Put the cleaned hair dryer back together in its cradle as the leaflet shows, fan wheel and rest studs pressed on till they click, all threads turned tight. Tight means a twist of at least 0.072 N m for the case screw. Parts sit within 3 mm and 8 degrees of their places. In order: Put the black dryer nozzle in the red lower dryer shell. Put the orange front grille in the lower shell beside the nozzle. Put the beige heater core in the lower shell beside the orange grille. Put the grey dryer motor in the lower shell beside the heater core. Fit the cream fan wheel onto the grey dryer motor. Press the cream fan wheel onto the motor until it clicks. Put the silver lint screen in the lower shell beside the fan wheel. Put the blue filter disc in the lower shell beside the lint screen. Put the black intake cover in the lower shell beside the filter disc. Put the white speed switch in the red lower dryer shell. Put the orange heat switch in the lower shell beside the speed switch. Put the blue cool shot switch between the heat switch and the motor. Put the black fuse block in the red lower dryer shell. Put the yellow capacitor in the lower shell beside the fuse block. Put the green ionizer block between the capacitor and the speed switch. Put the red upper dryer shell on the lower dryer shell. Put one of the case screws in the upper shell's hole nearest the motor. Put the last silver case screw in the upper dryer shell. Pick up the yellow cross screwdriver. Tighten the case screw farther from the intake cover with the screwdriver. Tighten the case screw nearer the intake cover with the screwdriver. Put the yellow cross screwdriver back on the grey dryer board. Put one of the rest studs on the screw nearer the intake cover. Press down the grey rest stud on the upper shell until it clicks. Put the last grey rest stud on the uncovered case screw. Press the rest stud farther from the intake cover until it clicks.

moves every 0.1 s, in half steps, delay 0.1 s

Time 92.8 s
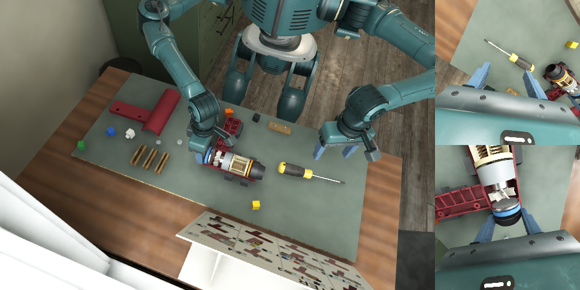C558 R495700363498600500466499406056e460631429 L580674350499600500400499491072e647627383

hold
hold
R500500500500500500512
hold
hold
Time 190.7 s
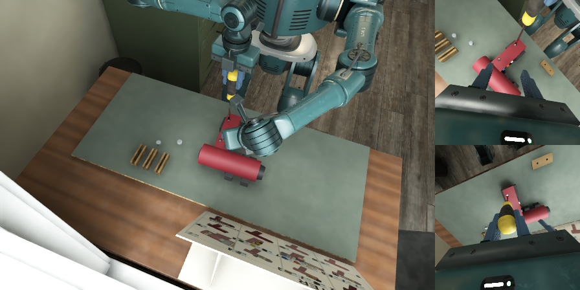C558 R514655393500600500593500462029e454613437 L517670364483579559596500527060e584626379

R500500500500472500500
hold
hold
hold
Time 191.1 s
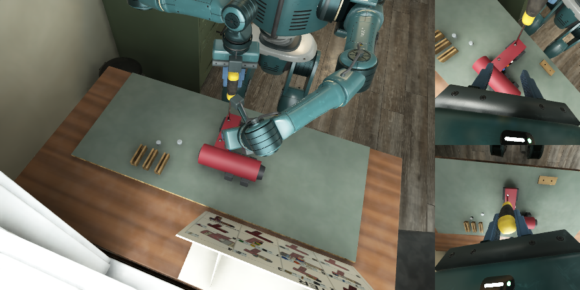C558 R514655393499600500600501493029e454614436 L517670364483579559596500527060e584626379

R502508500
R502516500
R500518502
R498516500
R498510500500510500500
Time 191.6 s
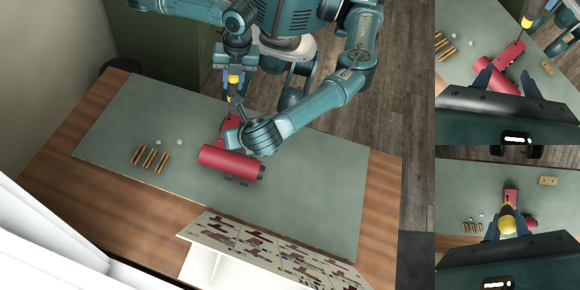C558 R515658393500600500600500493029e454616436 L517670364483579559596500527060e584626379

R500510498502526500500
R500510498502562500500
R500510500500596500500
R498510500500616500500e496484509
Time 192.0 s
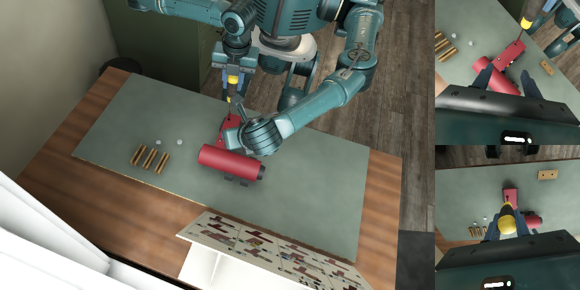C558 R515658393500600501596500472029e454615436 L517670364483579559596500527060e584626379

R498510500500618498500e496482509
R498510500500620498500e496484509
R500510500500618500500e498482509
R500510498500620500500
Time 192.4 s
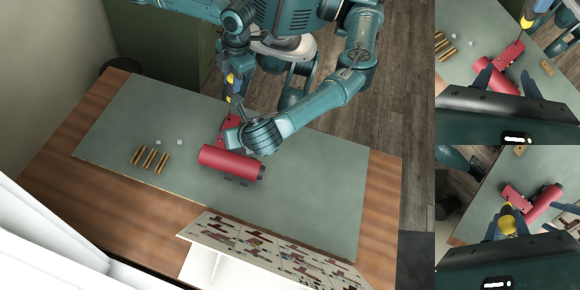C558 R514658393501600499543499410029e453611438 L517670364483579559596500527060e584626379

R500510498500620500500
R500510500498620500500
R500510500498620500500
R500510498498620500500
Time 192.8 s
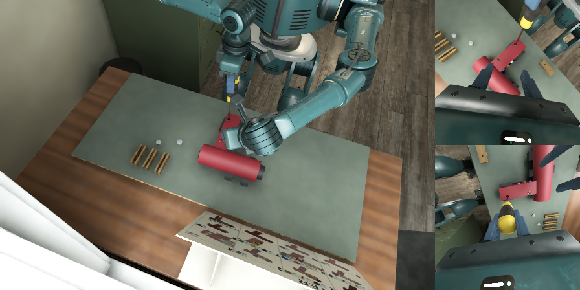C558 R514658393500600499460499409029e454607439 L517670364483579559596500527060e584626379

R500510498498620500500e508476506
R500510498498620500500e506472509
R498510499498622500500e508474508
R498510499498622500500e508476508
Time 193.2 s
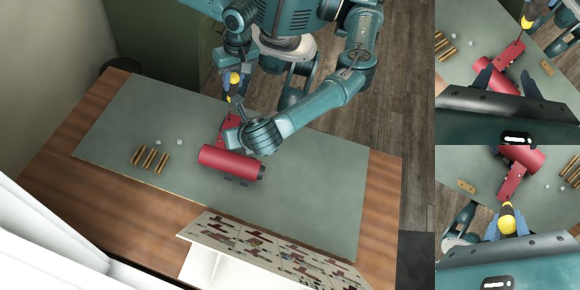C558 R514658393499600498405498470029e455602441 L517670364483579559596500527060e584626379

R497510497498620500500e510478506
R499510496498620500500e514474505
R500508498499620502500
R500508498499618502500
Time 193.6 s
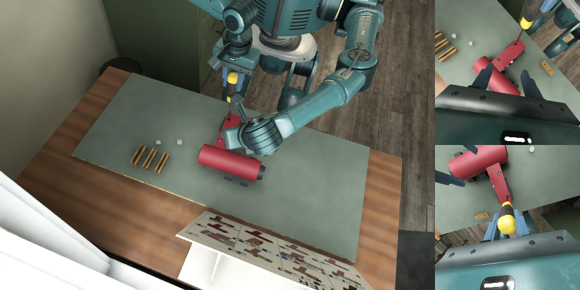C558 R514658393499600499416500554029e457597442 L517670364483579559596500527060e584626379

R498508499498618500500
R495508497498620500500
R497508497500614502500
R498500499500574502500
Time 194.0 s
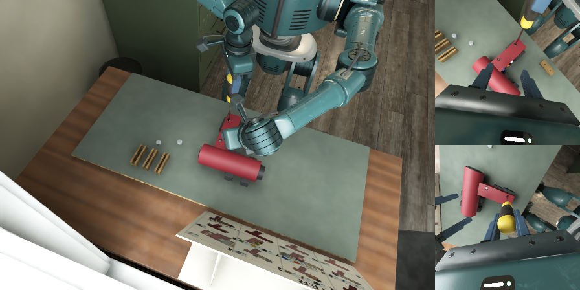C558 R514658393498600499485501599029e460592444 L517670364483579559596500527060e584626379

R498494500
R498486500499506502500
R500482498499500502500
R500488500500490500500
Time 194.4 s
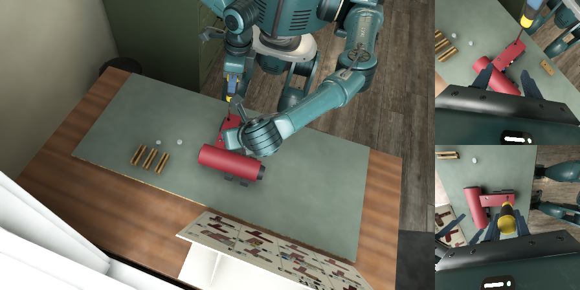C558 R514657393497600500518501598029e462589445 L516670364483579559596500527060e584626379

R500496500500474500500e498500500
R500500500500438500500
R502500500500404500500
R500500500502388500500
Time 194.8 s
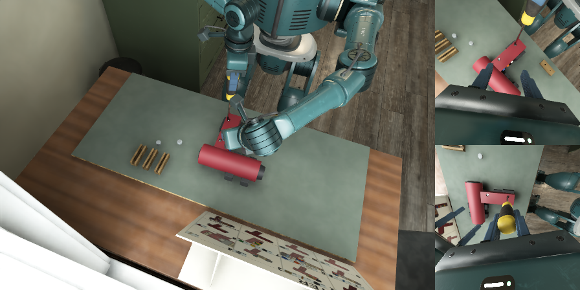C558 R514655393497600499495501600029e461589445 L517670364483579559596500527060e584626379

R500500500500382502500
R500500500500382502500e488524493
R500500502500384500500
R500500500500384500500
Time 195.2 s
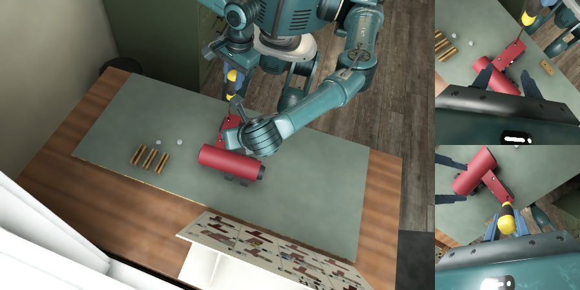C558 R514655393497600498422499563029e458596442 L517670364483579559596500527060e584626379

R498502500500382500500
R500500500500382500500e490522494
R500500500500382502500
R500500500500382502500
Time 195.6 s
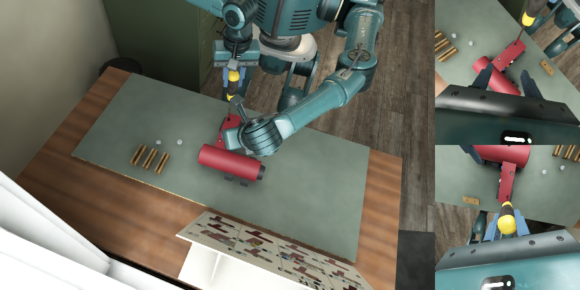C558 R514655393499600497402499483029e455601441 L517670364483579559596500527060e584626379

R500500500500382500500
R500500500500382500500
R500500500500382500500e497520495
R500500500500382502500
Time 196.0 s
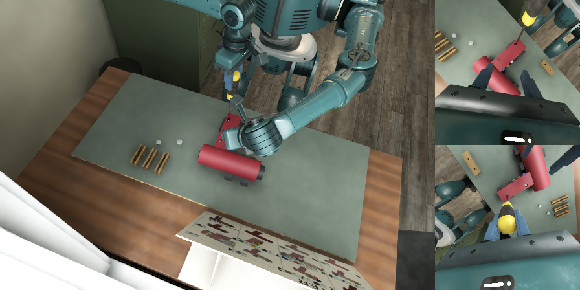C558 R514655393500600497449498414029e454607439 L517670364483579559596500527060e584626379

R500500500500382502500
R502500500500382500500
R500500500502382500500
R500500500500382502500e500514494
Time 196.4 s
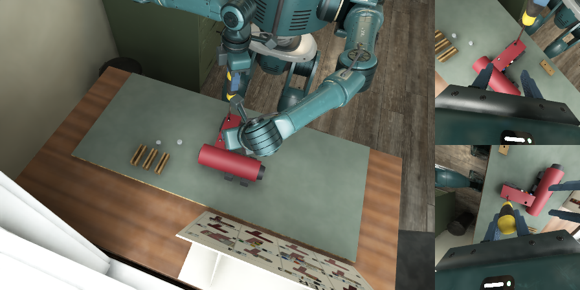C558 R514655393501600499532499405029e454611438 L517670364483579559596500527060e584626379

R500500500500382502500
R500498500500382502500
R500500500500390500500
R500500500500430500500
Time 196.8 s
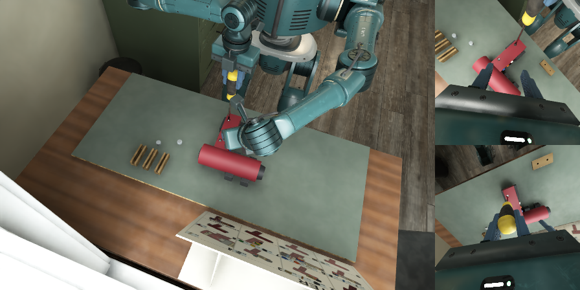C558 R514655393500600500593500462029e454615436 L517670364483579559596500527060e584626379

R500500500500474500500
hold
R500500500500500500500
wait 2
R502506500
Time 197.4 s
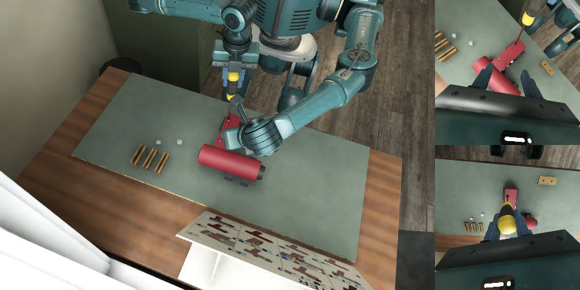C558 R514655393500600500600500493029e454617435 L517670364483579559596500527060e584626379

R502514500
R502518500
R500516498
R500510498500510500500
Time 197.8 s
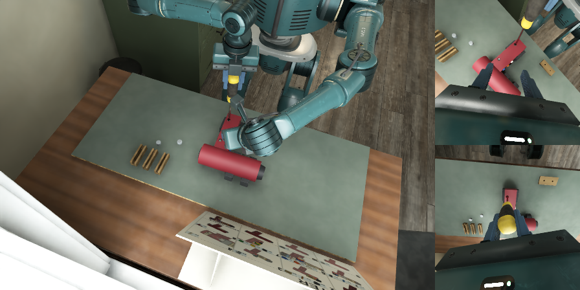C558 R515658393500600500600500493029e454618435 L517670364483579559596500527060e584626379

R500510500500526500500e499496502
R498510500500562500500e497492505
R498510500500596500500e496488507
R498510500500614500500e498486507
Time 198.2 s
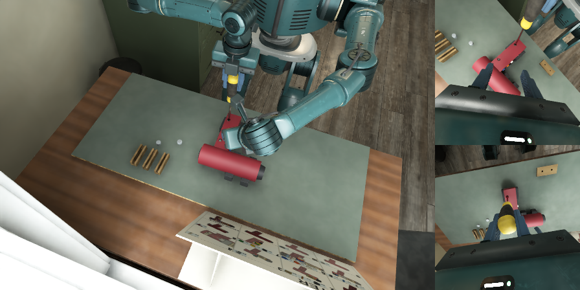C558 R515658393500600500593500462029e454617436 L517670364483579559596500527060e584626379

R498510500500618500500e494486510
R498510500500618500500
R498510500500620500500
R500510500500620500500
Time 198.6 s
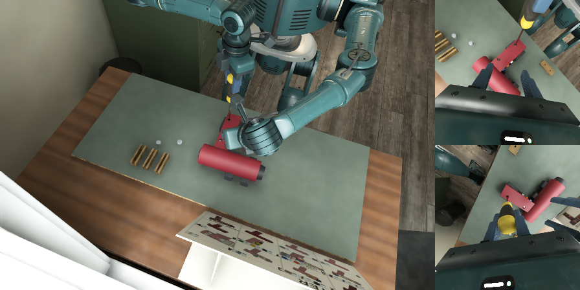C558 R514658393500600499533499406029e454613437 L517670364483579559596500527060e584626379

R500510498500620498500
R500508498500620498500e500480508
R500508498500618498500e501476510
R500508500498620500500
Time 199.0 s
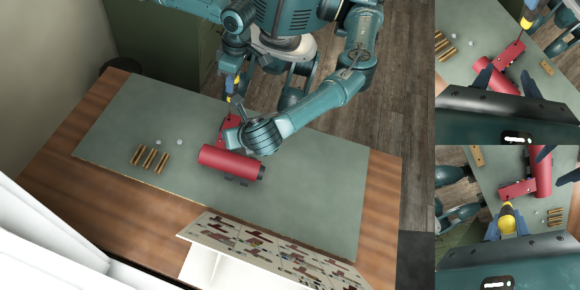C558 R514658393500600499449499414029e454609438 L517670364483579559596500527060e584626379

R500508500498618500500
R500508498498618500500
R500508498498620500500
R500506498498620500500
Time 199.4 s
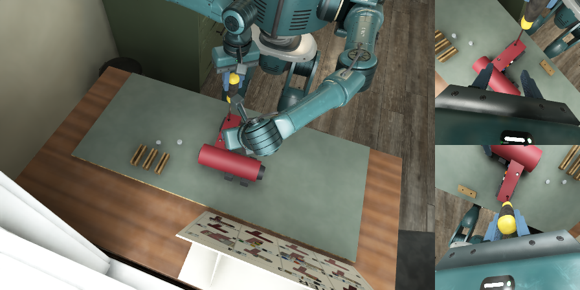C558 R514658393499600498402499481029e455605440 L517670364483579559596500527060e584626379

R498506499498620500500e508472508
R498506499498620500500
R500506498498618500500
R500506498499618502500
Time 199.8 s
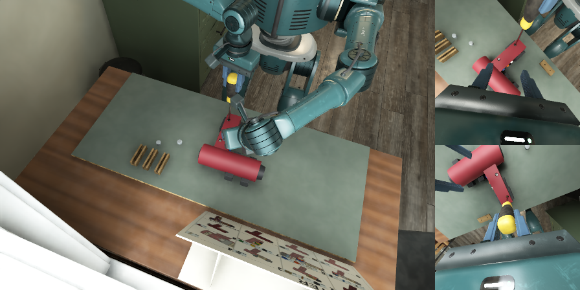C558 R514658393498600498422500563029e456600441 L517670364483579559596500527060e584626379

R499506496500620502500
R497506497500620500500e517470508
R498504499498612500500
R498498500499572502500
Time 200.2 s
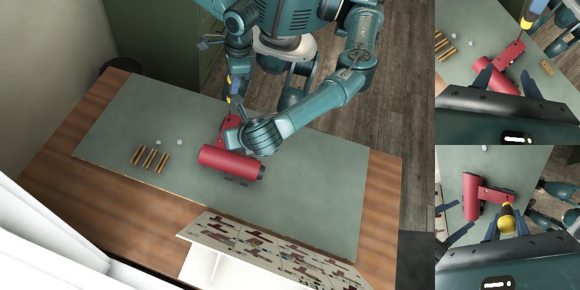C558 R514658393498600500496500600029e459594442 L517670364483579559596500527060e584626379

R498490499
R498482499
R500480500
R500486500500490500500
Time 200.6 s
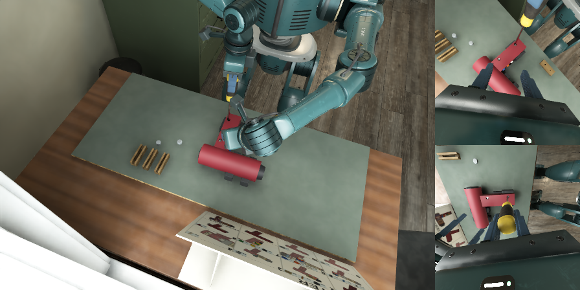C558 R514656393497600500518501598029e461591444 L517670364483579559596500527060e584626379

R500494500500474500500
R500500500500438500500
R500502500500404500500
R500500500500388500500
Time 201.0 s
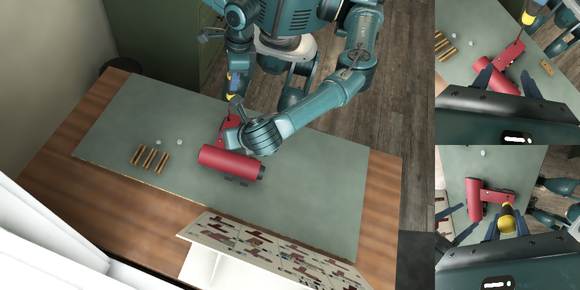C558 R514655393497600499486501599029e460592444 L517670364483579559596500527060e584626379

R500500500500382500500
R500500500500382500500
R500502502500384502500e490522494
R500502502500382502500
